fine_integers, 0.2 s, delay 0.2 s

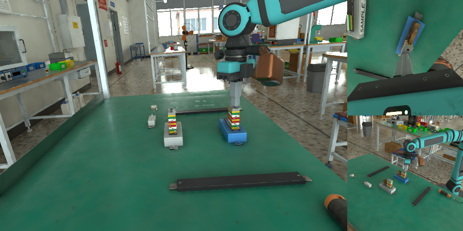R 659 -274 116, 1 0 -100, -68 -73 -1, 0. Base. Camera 714 396 314, 18 -93 -33, -98 -17 -6
65910,-27430,11610,-29184,11507,-62,0,0,0,0

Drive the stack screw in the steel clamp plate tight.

65942,-27371,11174,-23135,21211,42,0,1,-1,0
